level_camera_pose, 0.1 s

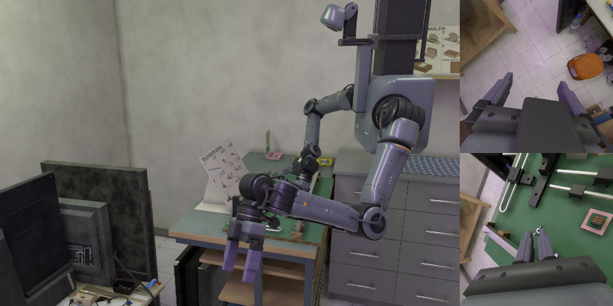R 258 702 1528, -47 76 -44, -29 34 89, 14. L 10 527 779, -24 88 -41, -46 26 85, 94. Base. Camera 769, -1 28 96, 100 2 0
R565676632453576456471534589014 L502632445476588459454526585094 B500500500

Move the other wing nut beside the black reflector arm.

R568675633459586472493528596014
